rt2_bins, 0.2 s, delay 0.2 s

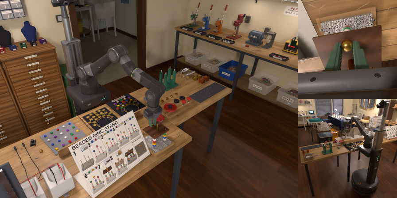R 757 75 143, 0 0 -100, 10 100 0, 19. Base. Camera 1551 -652 1065, -62 54 -56, 65 76 1

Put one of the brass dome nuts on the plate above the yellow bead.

0 128 126 128 127 128 48 225 128 128 128
